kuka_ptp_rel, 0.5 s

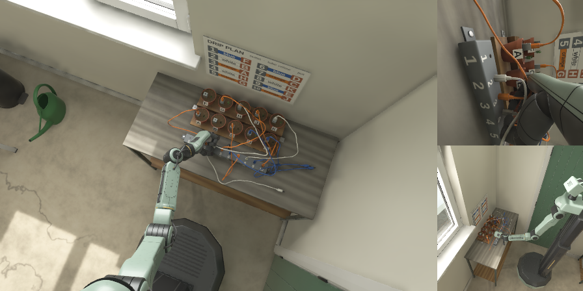R joints -18 14 65 -58 -52 21, 669 8 48, 13 -70 -70, 99 14 5, 4, tips 22 37 129, 24 68 131, 8 53 90, -13 48 79. Torso joints 750. Base. Camera 337 -150 1519, 22 10 -97, 38 -93 0

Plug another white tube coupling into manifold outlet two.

GRIP(0.0)
SET_thumb({thumb_x 3.5, thumb_y 26.7, thumb_z -14.1})
SET_index({index_x 5.1, index_y -23.4, index_z -15.6})
SET_middle({middle_x 0.0, middle_y -0.7, middle_z -7.4})
SET_ring({ring_x 0.0, ring_y -0.1, ring_z -5.3})
